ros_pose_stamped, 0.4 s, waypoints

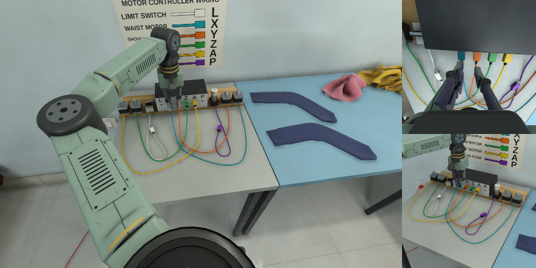R 838 8 85, 0 0 -100, 5 -100 0, 23. Camera 233 -12 584, 65 -9 -75, -14 -99 0
pose: {position: {x: 0.8383, y: 0.0085, z: 0.0852}, orientation: {x: -1.000, y: -0.025, z: 0.001, w: 0.001}}
gripper: {position: 0.0231}

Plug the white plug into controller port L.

pose: {position: {x: 0.7759, y: 0.0956, z: 0.0537}, orientation: {x: -0.989, y: -0.148, z: 0.001, w: 0.000}}
